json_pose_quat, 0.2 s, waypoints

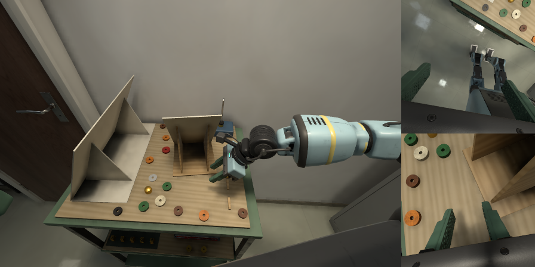R 446 -128 76, 19 56 -81, 95 -31 1, 42. L 260 240 389, 0 0 -100, 0 -100 0, 110. Base. Head -12 43. Camera 139 -17 560, 72 -15 -68, -21 -98 0
{"right": {"position": [0.446, -0.128, 0.076], "rotation": [0.177, -0.768, -0.561, -0.254], "gripper": 0.042}, "left": {"position": [0.260, 0.240, 0.389], "rotation": [0.000, -1.000, 0.000, 0.000], "gripper": 0.110}, "base": [0.000, 0.000, 0.000], "head": [-0.207, 0.747]}

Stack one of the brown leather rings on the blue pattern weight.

{"right": {"position": [0.417, -0.084, 0.069], "rotation": [0.187, -0.737, -0.605, -0.235]}, "left": {"position": [0.260, 0.240, 0.388]}}
